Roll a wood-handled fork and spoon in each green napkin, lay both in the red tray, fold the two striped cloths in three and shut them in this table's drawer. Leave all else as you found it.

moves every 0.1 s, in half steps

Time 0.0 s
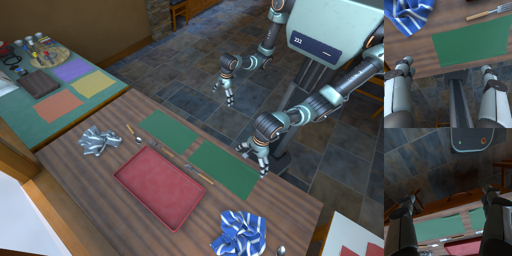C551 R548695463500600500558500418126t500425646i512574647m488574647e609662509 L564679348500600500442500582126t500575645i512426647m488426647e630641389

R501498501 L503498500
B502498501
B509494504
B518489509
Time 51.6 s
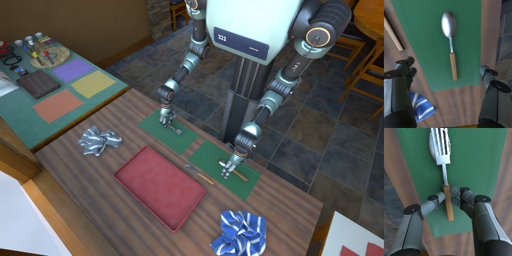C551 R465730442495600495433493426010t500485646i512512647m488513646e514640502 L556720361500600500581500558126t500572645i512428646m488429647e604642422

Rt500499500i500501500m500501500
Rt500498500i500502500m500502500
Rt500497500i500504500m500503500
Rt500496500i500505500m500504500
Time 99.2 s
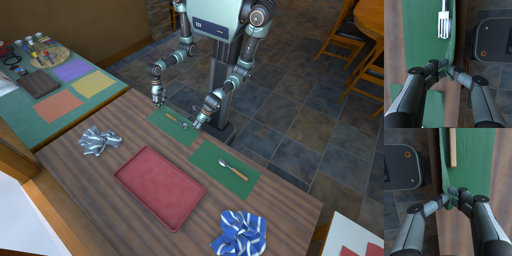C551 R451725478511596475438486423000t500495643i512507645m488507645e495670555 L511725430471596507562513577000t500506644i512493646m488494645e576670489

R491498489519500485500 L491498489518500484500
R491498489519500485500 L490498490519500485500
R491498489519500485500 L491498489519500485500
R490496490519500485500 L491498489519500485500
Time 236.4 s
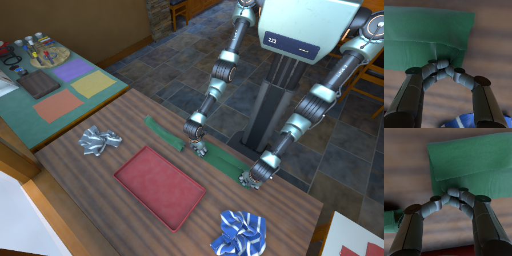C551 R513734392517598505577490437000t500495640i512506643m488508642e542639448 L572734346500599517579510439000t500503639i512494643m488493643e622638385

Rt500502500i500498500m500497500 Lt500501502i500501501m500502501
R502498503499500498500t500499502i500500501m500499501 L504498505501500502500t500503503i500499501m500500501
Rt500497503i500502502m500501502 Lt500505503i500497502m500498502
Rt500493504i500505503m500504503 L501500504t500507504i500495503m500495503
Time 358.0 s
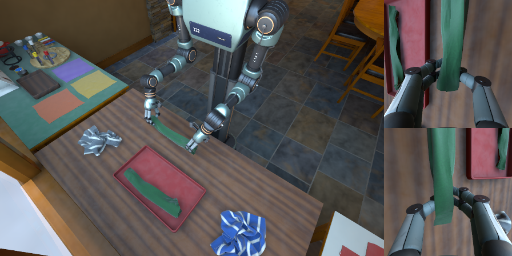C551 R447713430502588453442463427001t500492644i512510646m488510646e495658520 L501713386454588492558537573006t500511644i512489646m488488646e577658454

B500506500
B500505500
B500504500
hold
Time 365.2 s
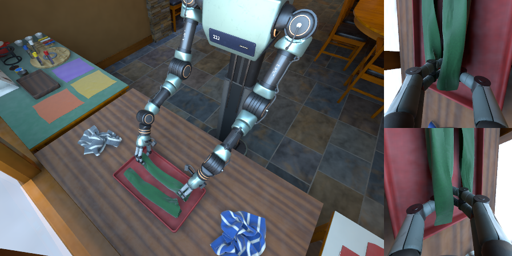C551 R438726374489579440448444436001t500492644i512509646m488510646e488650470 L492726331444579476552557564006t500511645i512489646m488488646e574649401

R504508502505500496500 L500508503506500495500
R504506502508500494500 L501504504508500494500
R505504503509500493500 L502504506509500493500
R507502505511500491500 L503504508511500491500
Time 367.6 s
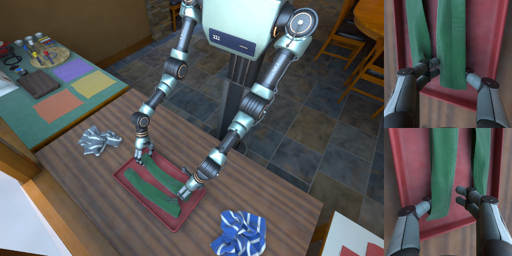C551 R440728376500589454442463428029t500476646i512523647m488523647e483644463 L493728333455589490558537572031t500525645i512476647m488477647e568643394

R502496503503500498500t500493500i500507500m500507500 L504496505503500498500t500506500i500494500m500494500
R502496503503500498500t500497500i500503500m500503500 L502496503503500498500t500503500i500496500m500496500
R500496503503500498500t500494500i500506500m500506500 L504496502503500498500t500506500i500494500m500494500
R500496503503500498500t500497500i500504500m500504500 L504496502503500498500t500503500i500496500m500496500
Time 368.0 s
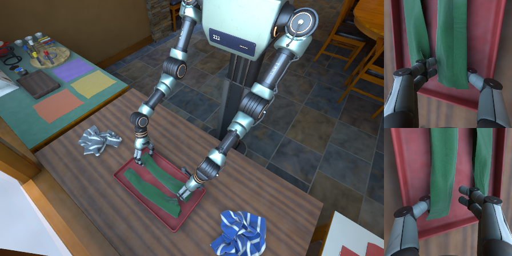C551 R440728376502590456441466427043t500469646i512529647m488529647e482643462 L493728333457590492559534573044t500531645i512470647m488470647e567642393

R501494504503500498500t500493500i500507500m500507500 L504494502503500498500t500506500i500494500m500494500
R504494505503500498500t500497500i500503500m500503500 L502494503503500498500t500503500i500496500m500496500
R502494506503500498500t500493500i500506500m500506500 L502494503503500498500t500506500i500494500m500494500
R501494504503500498500t500496500i500504500m500504500 L504494505503500498500t500504500i500496500m500496500
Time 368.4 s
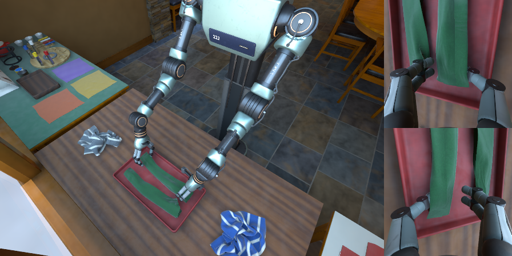C551 R440727377504591458441469426054t500463646i512535647m488535647e481643461 L494727333459591495559531574055t500536645i512464647m488465647e566641392

R501492504t500495500i500505500m500505500 L504492502t500504500i500496500m500496500
R501488504502500499500i500504500 L504488502502500499500t500503500i500497500m500497500
R502484506502500499500m500503500 L506482501502500499500
R501478504502500499500t500498500i500502500 L505478503502500499500t500503500i500498500m500497500
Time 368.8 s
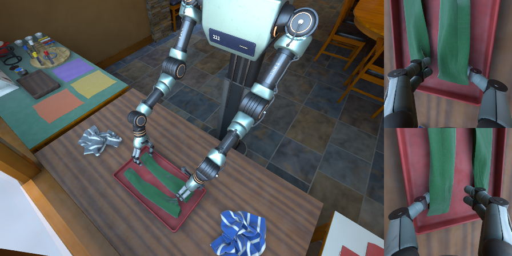C551 R440725377505591460440470426062t500460646i512539647m488539647e481643461 L494725333460591496560530575061t500540645i512461647m488461647e567642392

R502474506m500502500 L507474502502500499500t500502500m500498500
R501472507502500499500t500498500i500502500m500502500 L507472502502500499500t500502500i500498500m500498500
R499470508503500498500 L506468501502500499500
R499468508i500501500m500501500 L507468502502500499500i500499500
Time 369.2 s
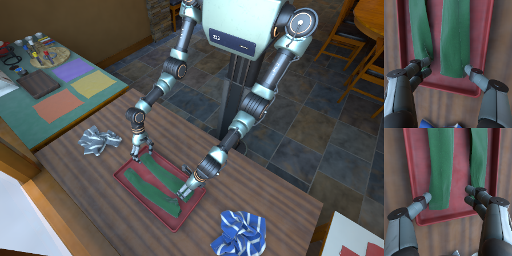C551 R440720378506592461440472425065t500458646i512541647m488540647e482644463 L495719333460592497560528575065t500542645i512460647m488460647e568643394

R501466514 L515466506500500497500
R507464525502502503500t500501500i500499500m500499500 L524464512499498496500t500499500i500501500m500501500
R515460539504502505500t500504500i500497500m500497500 L536460523496498495500t500496500i500503500m500503500
R523456553504502505500t500502500i500498500m500498500 L546456533496498495500t500499500i500501500m500501500
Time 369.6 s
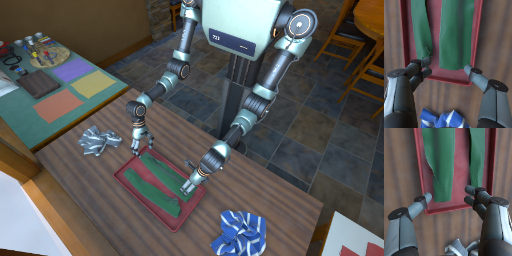C551 R441712384504593463440472425062t500460646i512539647m488539647e486649468 L501712336463593495560528575062t500540645i512461647m488461647e572648399

R527452567504500505500t500504500i500496500m500497500 L560454542496498495500t500496500i500503500m500503500
R529450576504502505500t500501500i500499500m500499500 L569450545496500495500t500499500i500501500m500501500
R531448582504502505500 L575446550496500495500
R530448581504502505500t500499500 L571448549496498495500t500501500
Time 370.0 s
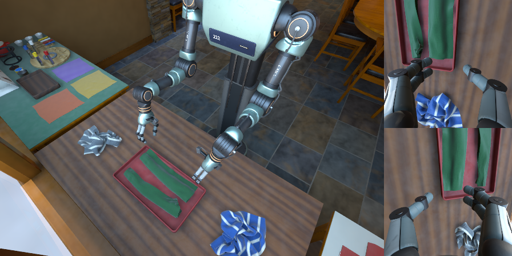C551 R447702400500594465440472425059t500462646i512538647m488538647e495655481 L515702346466594492560528575060t500539645i512462647m488462647e583655411

R520464555 L549466533
R509486521
L502498499
L498500497
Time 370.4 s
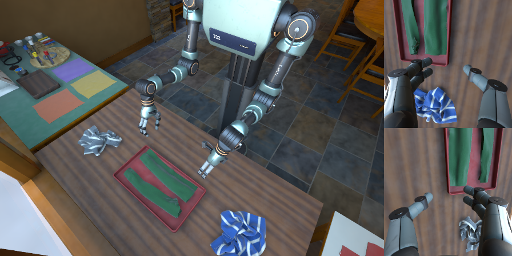C551 R449699405499594466440472425060t500461646i512538647m488538647e498657486 L519699348467594491560528575060t500539645i512462647m488462647e587657415

hold
hold
R504496505
L502496503
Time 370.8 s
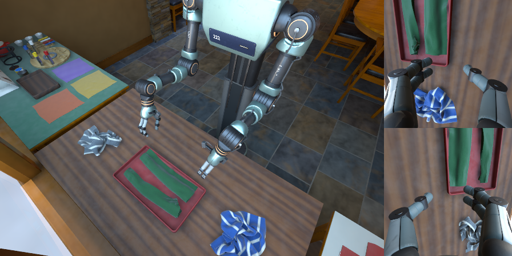C551 R449699405499594466440472425060t500461646i512538647m488538647e498657486 L519699348467594492560528575060t500539645i512462647m488462647e587657415

hold
R500498500
hold
hold
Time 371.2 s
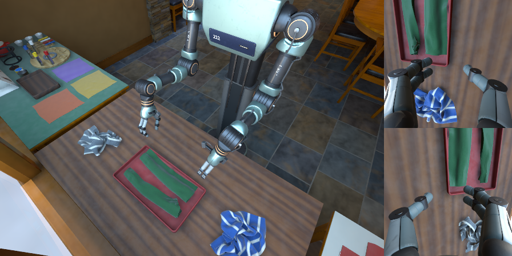C551 R449699404499594466440472425060t500461646i512538647m488538647e498657486 L519699348467594492560528575060t500539645i512462647m488462647e587657415

B504500500
B516500500
B530500500
B540500500
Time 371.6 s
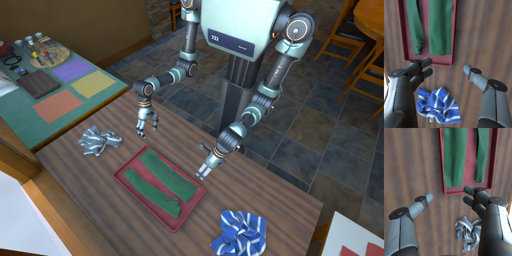C551 R445698400499594465440471425060t500461646i512538647m488538647e494657482 L515698343467594491560528575060t500539645i512462647m488462647e583657411

B541500499
B531500499
B515500500
hold
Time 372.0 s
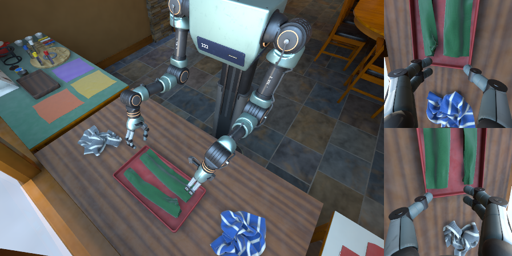C551 R436700388500594466440473425060t500461646i512538647m488538647e486657472 L506700332468594492560527575060t500539645i512462647m488462647e575657400

hold
hold
hold
hold
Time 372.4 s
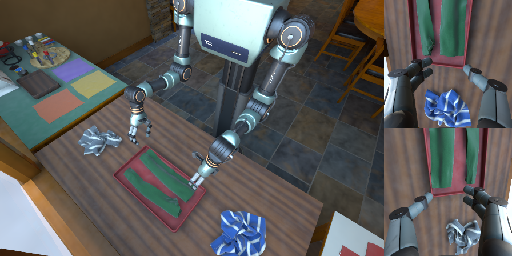C551 R439699392499594465440472425060t500461646i512538647m488538647e487657473 L509698335467594491560528575060t500539645i512462647m488462647e576657401

hold
hold
hold
hold
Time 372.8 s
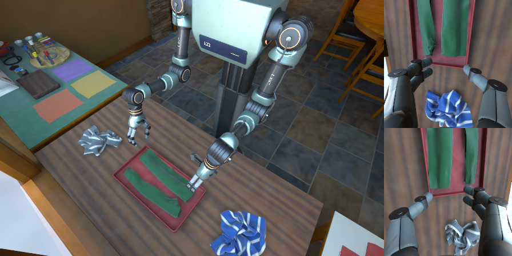C551 R437699390499594466440472425060t500461646i512538647m488538647e487657472 L508699334467594492560528575060t500539645i512462647m488462647e576657401

hold
R499504498 L499504498
R499518498e498518497 L499518498e498518497
R500534500e499536498 L500534500e499536498
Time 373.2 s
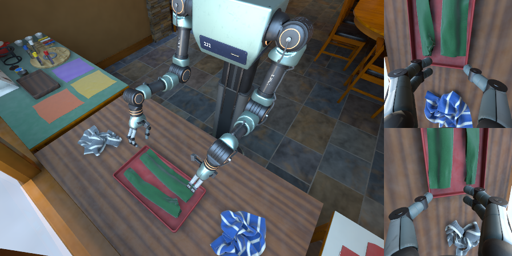C551 R437702390499594466440472425060t500461646i512538647m488538647e487658472 L508702334467594492560527575060t500539645i512462647m488462647e576657401

R502546503e500546500 L502544503e500546500
R502544503e499542498 L501542502e499542498
R502538503e499542498 L501538502e499542498
R501526502e498536497 L501528502e498536497
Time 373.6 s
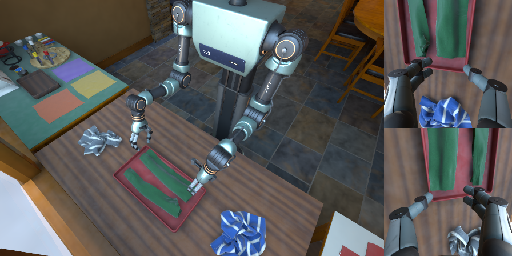C551 R438711390499594466440472425060t500461646i512538647m488538647e487667472 L508711334467594492560528575060t500539645i512462647m488462647e576667401

hold
hold
L501496502
hold
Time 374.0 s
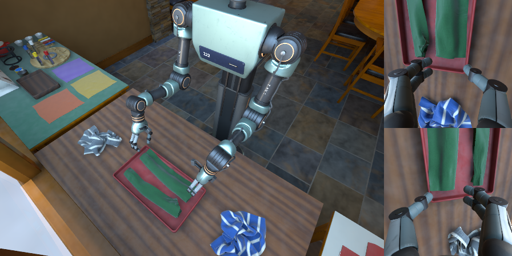C551 R437712390499594466440472425060t500461646i512538647m488538647e487670472 L508711334467594492560528575060t500539645i512462647m488462647e576669401

hold
R509508475507500492500t500502500i500499500m500499500 L470510501509500495500
R516518452512498483500t500506499i500496499m500495499 L440520501519502492500
R512524445514498479500t500503500i500498500m500498500 L434524501524502491500
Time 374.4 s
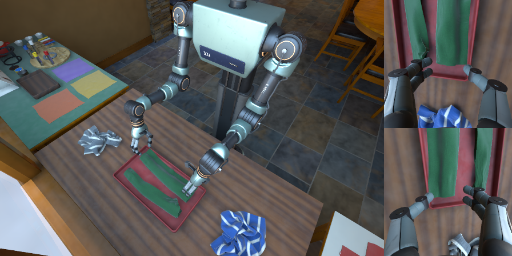C551 R440714384507595471439481423055t500464645i512536646m488536646e485668466 L500714334470595500561519577060t500539645i512462647m488462647e569667397

R507528457515498480500t500510498i500492499m500492499 L450528498523502490500
R507526474510500487500t500499500i500499500m500500501 L469528499515500493500
R507526487508500494500m500501500 L481528502508500494500
R505530493508500497500 L491530502503500495500
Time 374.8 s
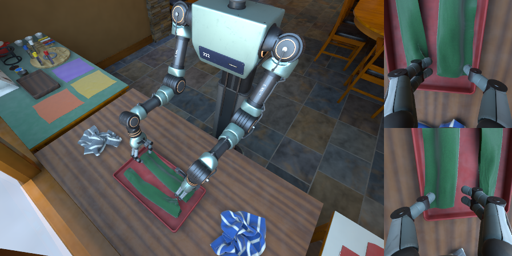C551 R441721379515597479438492422052t500465645i512533646m488534647e480664456 L494721334476597510562508578060t500539645i512462647m488462647e560662389

R501532494506500498500m500501500 L496530501503500495500
R499522498 L499522498
R500508500
hold
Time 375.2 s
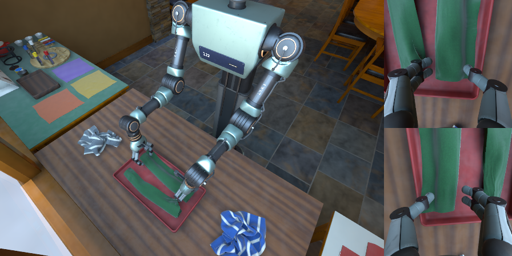C551 R440725378516597481437495422053t500464645i512534646m488535647e478662454 L493725334478597511562505578060t500539645i512462647m488462647e559660387

hold
R502508503 L502506503i500499500
R502518503 L501518502t500501500m500499500
R500522503 L501522502
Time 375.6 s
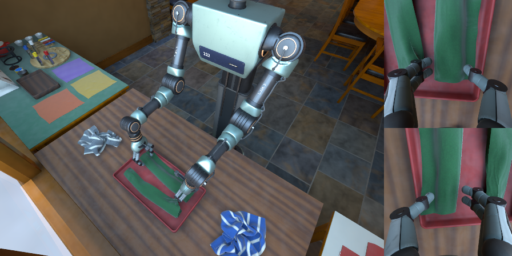C551 R441726378516597481437494422053t500464645i512534646m488535647e478662454 L493726334478597511562505578061t500539645i512462647m488462647e559660387

R500518503 L501518502
R501514502 L501514502
R501512502 L501512502
R501510502 L501510502
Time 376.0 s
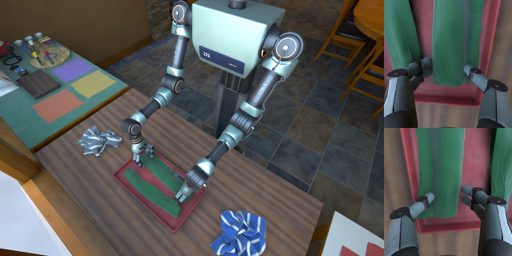C551 R441731378516597481437494422053t500464645i512534646m488535647e478662454 L493730334478597511562506578062t500540645i512461647m488461647e558660387

R501506502 L501508502
Rt500504500i500497500m500497500 Lt500496500i500503500m500503500
R501500502t500503500 Lt500489499i500508499m500508499
Rt500504500i500497500m500496500 Lt500481497i500514498m500514498
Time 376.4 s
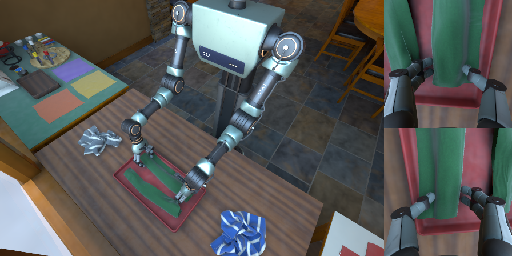C551 R441731378516597480437494422049t500466645i512532646m488533647e478662454 L493731334478597511562505578051t500534645i512466646m488466646e558660386

Rt500511498i500492499m500491498 Lt500477494i500518496m500518496
R500500500t500518496i500487498m500487497 Lt500482495i500516497m500516497
R500500500498500501500t500518495i500486497m500486497 L501500502498500501500t500490498i500510499m500510499
Rt500517495i500485497m500486497 Lt500499501i500502501m500504501
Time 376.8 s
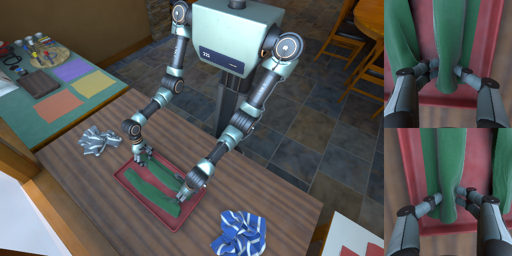C551 R441732378515597480437494422019t500483641i512520644m488520644e478662454 L493732334477597511562506578025t500519642i512479644m488477645e558660386

Rt500508499i500491499m500491499 Lt500505502i500497501m500499501
Rt500501502i500496501m500496501 Lt500509503i500494502m500495501
Rt500497503i500500501m500500501 Lt500507503i500495502m500497501
Rt500495502i500503501m500503501 L500498500i500498501
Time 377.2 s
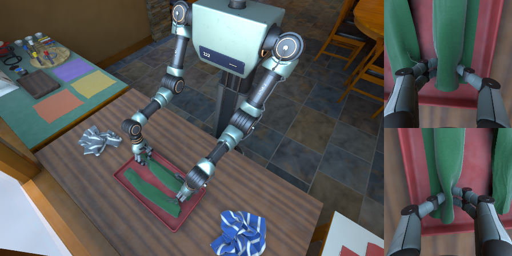C551 R441732378515597480437494422011t500486642i512514644m488515644e478662454 L493731334477597510562506578034t500525645i512474647m488474646e559660387

R501498502498500501500t500493503i500505502m500505502 Lt500500501i500502500m500502500
Rt500492503i500507502m500506502 L501500502498500501500t500494499i500506499m500505499
Rt500496502i500503502m500503502 Lt500486496i500511497m500511497
Rt500498501 Lt500479492i500516495m500516495
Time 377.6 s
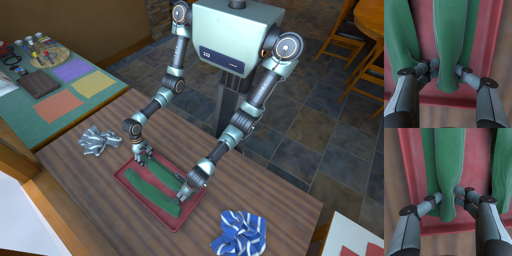C551 R441731378515597479438493422022t500480645i512520647m488520646e478662454 L493732334477597510562507578026t500521644i512479646m488477646e559660387

R500500500t500501501i500498501m500498501 Lt500481492i500515495m500516495
Rt500504499i500496499m500496499
Rt500510497i500493497m500493498 Lt500488496i500510498m500511498
R501500502498500501500t500514495i500489496m500489496 Lm500511498
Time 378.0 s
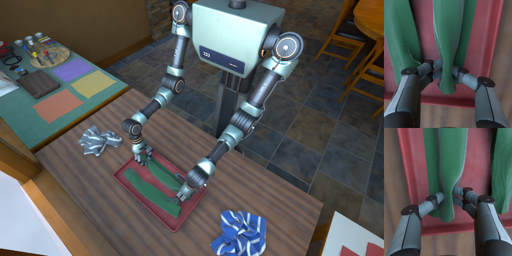C551 R441731378515597479438493422012t500486644i512515645m488515645e478662454 L493731334477597510562507578008t500511641i512486644m488485644e559660387

Rt500512496i500490497m500490497 Lt500494499i500505499m500508498
Rt500506498i500494499m500494499 L500498500498500501500t500493498i500507498m500507498
Rt500503500i500497500m500497500 L501498502t500497501i500503500m500503500
R501498502 Lt500498500
